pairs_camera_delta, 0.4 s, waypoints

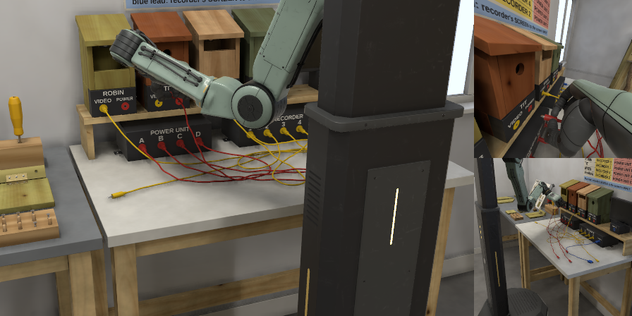R -170 -161 1641, -10 61 78, 91 -27 33, 0, tips 22 42 129, 25 66 131, 8 54 76, -13 52 67. Base. Camera 630, 1 -93 -36

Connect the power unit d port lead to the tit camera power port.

position x=+27 y=+18 z=+62 rotation rx=+0.5 ry=+6.5 rz=+1.2 grip=+1 thumb thumb_x=+2 thumb_y=+10 thumb_z=-5 index index_x=+1 index_y=-10 index_z=-6 middle middle_x=+0 middle_y=+0 middle_z=+0 ring ring_x=+0 ring_y=+0 ring_z=+0 | base forward=+0 left=+0 turn_left=+0.0
